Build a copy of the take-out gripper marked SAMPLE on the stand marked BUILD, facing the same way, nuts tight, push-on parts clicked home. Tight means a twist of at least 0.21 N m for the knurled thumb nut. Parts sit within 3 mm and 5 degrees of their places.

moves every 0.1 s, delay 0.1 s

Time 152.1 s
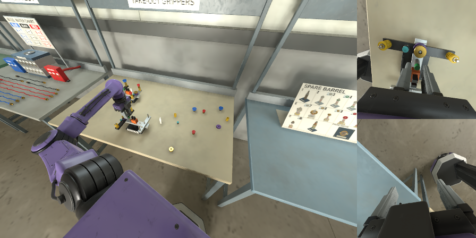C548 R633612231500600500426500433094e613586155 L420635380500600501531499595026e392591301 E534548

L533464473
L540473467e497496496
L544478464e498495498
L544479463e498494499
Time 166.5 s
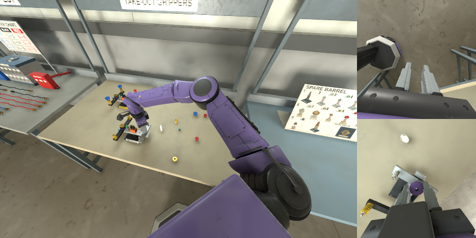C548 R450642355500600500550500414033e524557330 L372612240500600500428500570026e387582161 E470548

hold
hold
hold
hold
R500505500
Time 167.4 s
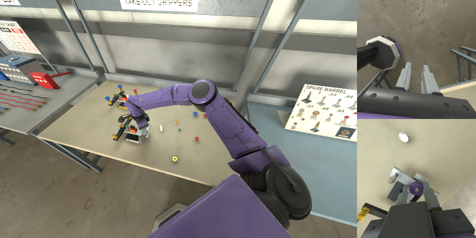C548 R450647354500600500550500414033e524560330 L372612240500600500428500570026e387582161 E470548

R500503500
hold
hold
R500501500500500500512
hold
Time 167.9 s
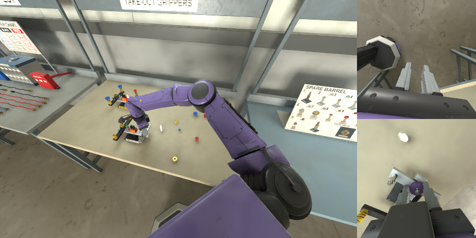C548 R450647355500600500550500414033e523561330 L372612240500600500428500570026e387582162 E470548

hold
hold
R500498500
R500493500
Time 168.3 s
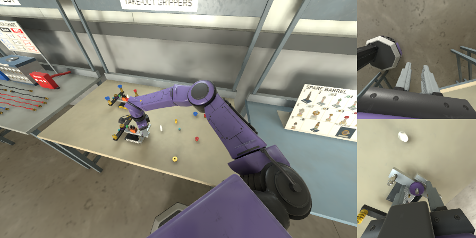C548 R450648355500600500550500414045e523561330 L372612240500600500428500570026e387582162 E470548

R501486499
R507474495
R514468489500500500503
R527479479
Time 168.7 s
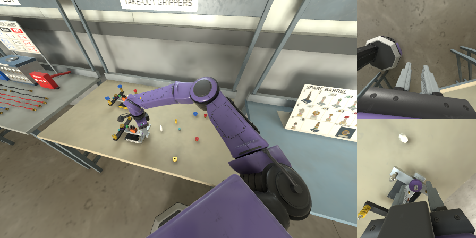C548 R452640353500600500550500414048e527555330 L372612240500600500428500570026e388582161 E470548

R539498470e538478506
R547514465e541484506
R549521463
R549524462
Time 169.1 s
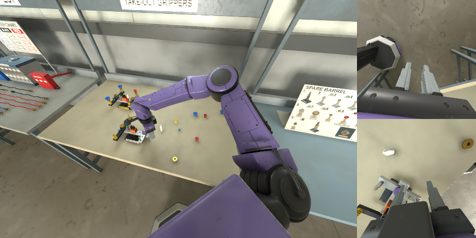C548 R466642342500600501550501414048e540549332 L372612240500600500428500570026e387582161 E470548

R549524462
R549524462
R548523462
R546522463
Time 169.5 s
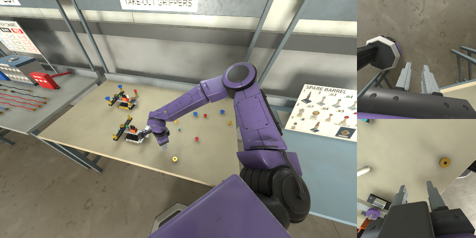C548 R483651329500600501550501414048e552548333 L372612240500600500428500570026e387582161 E470548

R542520467
R533515474
R523510482
R512505491
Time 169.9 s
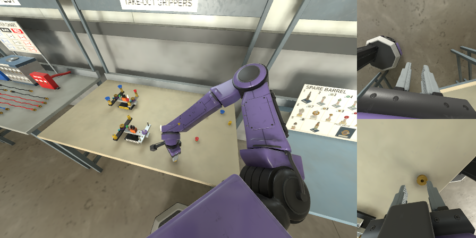C548 R495656320500600500550501414048e560549333 L372612240500600500428500570026e387582161 E470548

hold
R501501499
hold
hold
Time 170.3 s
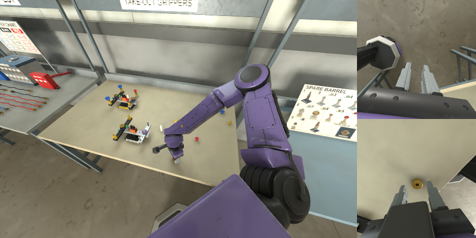C548 R497657319500600500550500414048e560549333 L372612240500600500428500570026e387582161 E470548

R500504499
R500508499
R500513499
R500515499
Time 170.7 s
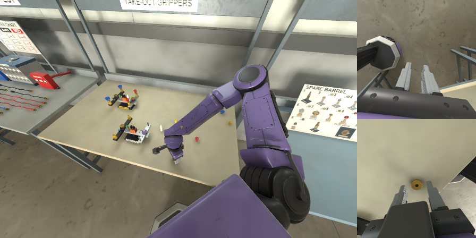C548 R497659318500600500550500414048e559550334 L372612240500600500428500570026e387582161 E470548

R501514499
R501511500
R501507500
R500503500
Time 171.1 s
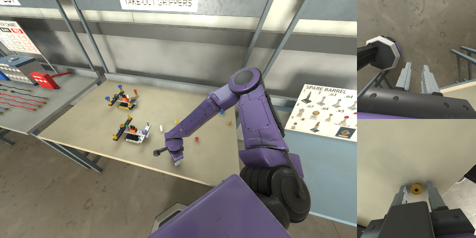C548 R497664318500600500550500414048e557553334 L372612240500600500428500570026e387582161 E470548

hold
R500500500500500500460
R500500500500500500460
R500500500500500500461
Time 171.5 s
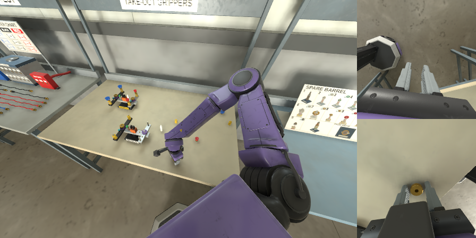C548 R497664318500600500550500414025e557553334 L372612240500600500428500570026e387582161 E470548

hold
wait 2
R500493500
R497484502500499500500
R488473509500494500500
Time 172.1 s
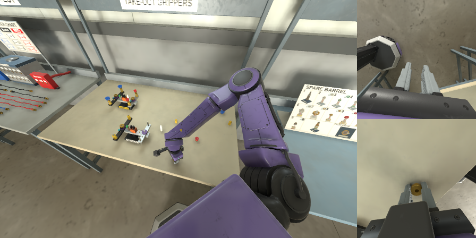C548 R497662318500600500551500414025e558552334 L372612240500600500428500570026e387582161 E470548

R477466518500489500500
R465466527500483500500
R457470533500479500500
R452474537500477500500
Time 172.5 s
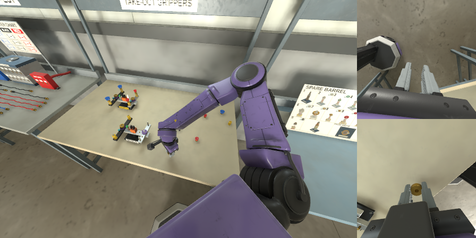C548 R486651326500600500565500424025e554547333 L372612240500600500428500570026e387582162 E470548

R450476539500476500500
R450476539500476500500
R450476538500476501500
R450476538500476501500
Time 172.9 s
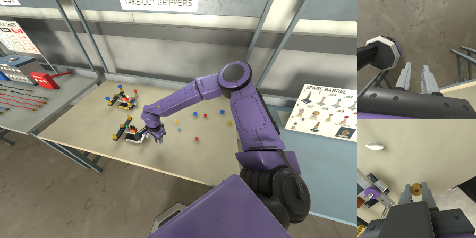C548 R469642340501600500584499445025e542548332 L372612240500600500428500570026e387582161 E470548

R451478537501476501500
R455483535501478501500
R462490530501481501500
R476502520501487500500
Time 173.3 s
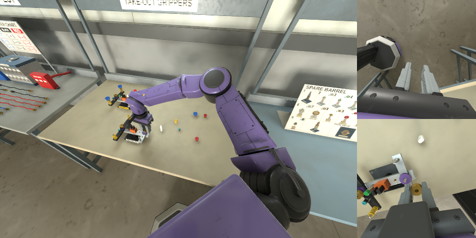C548 R453636352500600500595500469025e529552330 L372612240500600500428500570026e387582161 E470548

R489511510
R498512503
hold
hold
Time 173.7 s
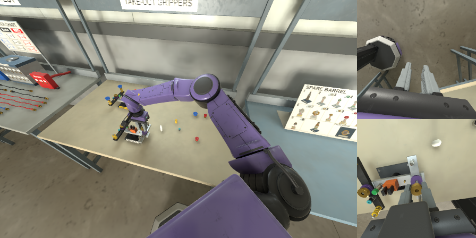C548 R450639354500600500597500475025e525555329 L372612240500600500428500570026e387582161 E470548

hold
R500500500
hold
R500503500
R500505500
R500508500
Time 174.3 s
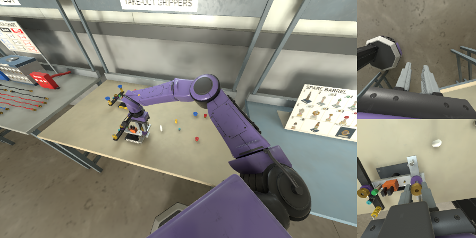C548 R450640354500600500597500475025e524556329 L372612240500600500428500570026e387582161 E470548

R500508500
R500508500
R500507500
hold
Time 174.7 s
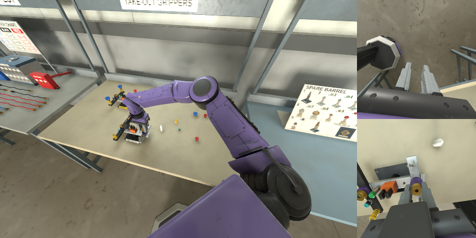C548 R450642354500600500597500475025e524557329 L372612240500600500428500570026e387582161 E470548

hold
hold
hold
R500502500500500501500
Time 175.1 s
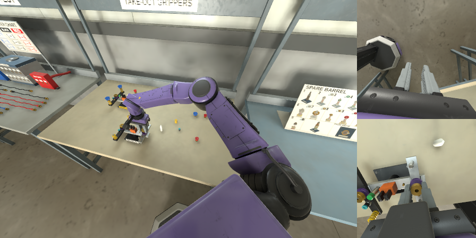C548 R450643354500600500597500475025e524558329 L372612240500600500428500570026e387582161 E470548

R500505500500504501500
R500505500500522500500
R500503500500542500500
R500502500500557500500e497497498
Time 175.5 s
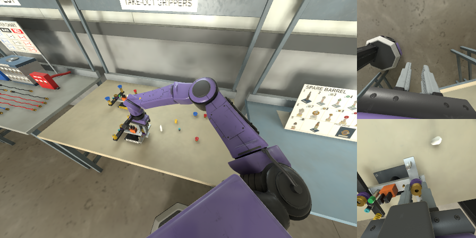C548 R450644354500600501589500455025e524558330 L372612240500600500428500570026e387582162 E470548

R500502500500563500500
R500502500500565500500
R500502500500566500500
R500502500500566500500
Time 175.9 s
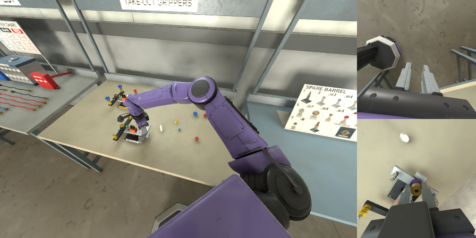C548 R450644354500600501533500406025e523557329 L372612240500600500428500570026e387582162 E470548

R500502500500565500500
R500502500500565500500
R500502500500565500500
R500502500500565500500e497497498
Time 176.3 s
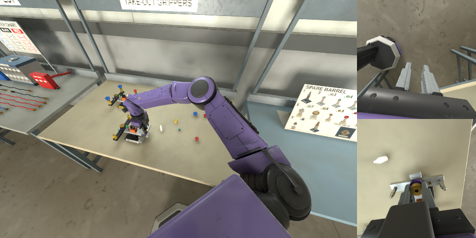C548 R450644355500600500457500410025e522557329 L372612240500600500428500570026e387582162 E470548

R500502500500565500500
R500502500500565500500
R500502500500566500500
R500502500500566500500
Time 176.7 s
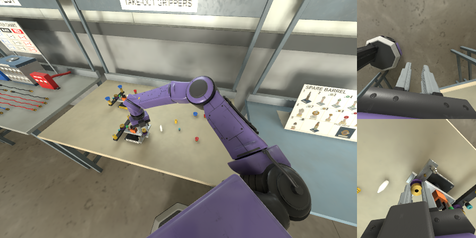C548 R450644355501600500406500466025e522556328 L372612240500600500428500570026e387582162 E470548

R500502500500566500500e497496497
R500502500500565500500
R500502500500565500500
R500502500500565500500
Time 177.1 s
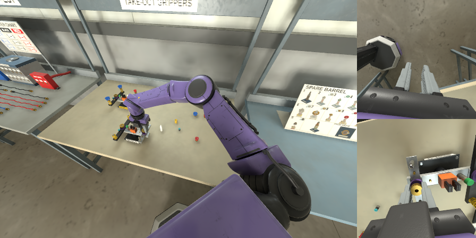C548 R450644355500600500409500542025e521554327 L372612240500600500428500570026e387582162 E470548

R500502500500565500500
R500502500500565500500
R500502500500565500500
R500503500500565500500e495493495
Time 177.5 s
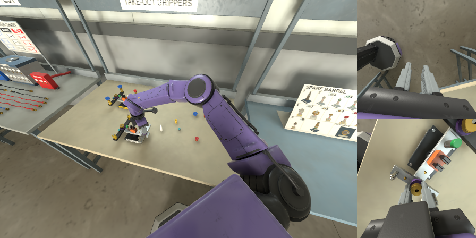C548 R450644355500600500465500594025e520553327 L372612240500600500428500570026e387582162 E470548

R499503500500562500500
R499502500500544500500
R499502500500523500500
hold
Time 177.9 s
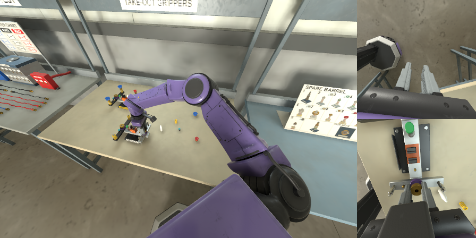C548 R450644355500600500521500598025e518552325 L372612240500600500428500570026e387582162 E470548

hold
hold
R500503500500500500512
hold
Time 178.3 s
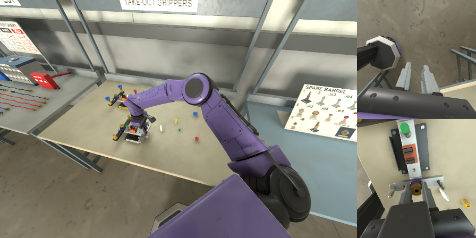C548 R450645354500600500522500598037e518552325 L372612240500600500428500570026e387582162 E470548

hold
R500499500
R500499500500497500500
R500499500500479500500
